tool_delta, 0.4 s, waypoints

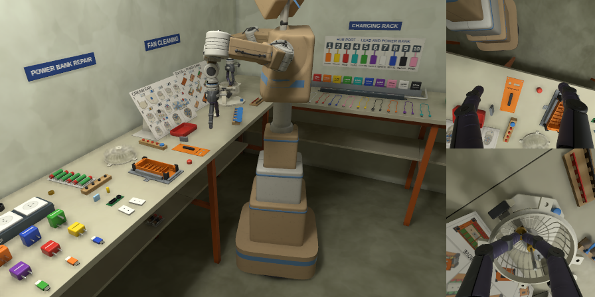R 30 608 2233, 0 100 0, 50 1 -86, 2, tips 0 -9 145, 0 10 146. L -63 538 1355, 0 100 0, -19 0 -98, 126, tips 0 75 146, 0 -74 147. Base. Camera 1587, -2 46 89, 100 4 0

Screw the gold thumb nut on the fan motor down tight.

R501500497499500542517t500486501i500511501 L499499500500500500500 B500500500
